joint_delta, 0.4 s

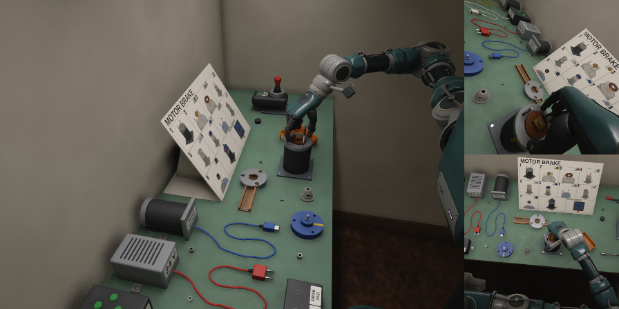R joints 51 93 -47 125 95 -55 0, 427 -277 128, 1 2 -100, 84 55 2, 38, tips 15 10 124, 15 83 125, 7 43 71, -10 40 61, -22 39 56. Torso joints 615. Base. Camera 387 578 682, 23 -77 -59, -96 -26 -4

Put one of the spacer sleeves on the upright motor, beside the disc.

R531488542489532434505501t500500500i500500500m500500504r500501505l500500503 B500500500
